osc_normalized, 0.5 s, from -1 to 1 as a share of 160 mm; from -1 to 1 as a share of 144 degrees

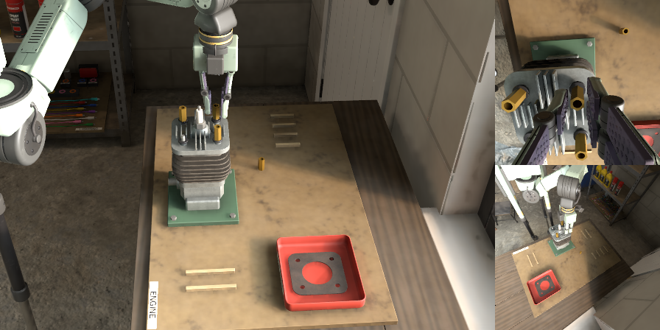R 626 73 237, -1 -1 -100, 100 -7 -1, 19. Base. Camera 593 -1036 1005, 7 76 -64, 100 -7 2

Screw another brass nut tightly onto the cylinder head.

[0.000, 0.000, 0.000, 0.000, -0.001, -0.023, 0.99, 0.000, 0.000, 0.000]
